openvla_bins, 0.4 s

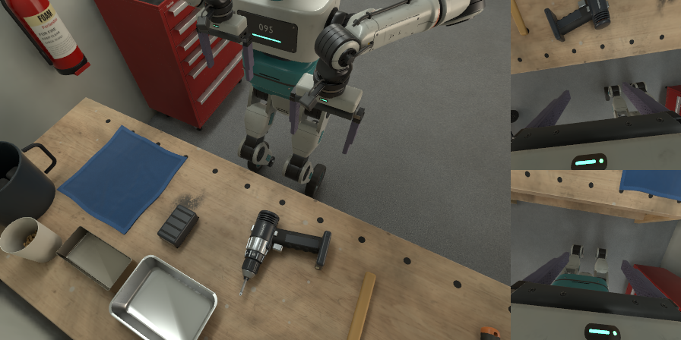R -77 -302 895, 7 53 84, -87 -38 31, 128. L 161 -81 751, 7 53 84, -87 -38 31, 128. Camera 804, -7 -53 -84

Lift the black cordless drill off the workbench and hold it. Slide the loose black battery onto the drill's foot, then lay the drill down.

130 143 151 128 128 128 255 130 143 152 128 128 128 255
